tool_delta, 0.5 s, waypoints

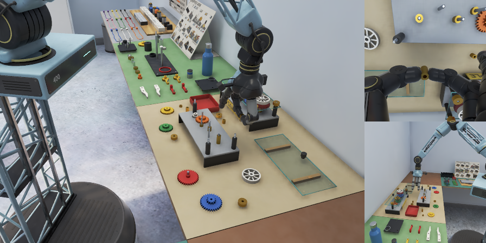R 200 542 856, -1 100 5, -28 -5 96, 8, tips 0 -18 158, 30 99 175, 0 14 160, -30 101 174. Base. Camera 666, 0 54 84, 100 0 0

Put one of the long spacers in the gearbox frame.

R573612491501504439492t500504498i500499501m500492496r500496502
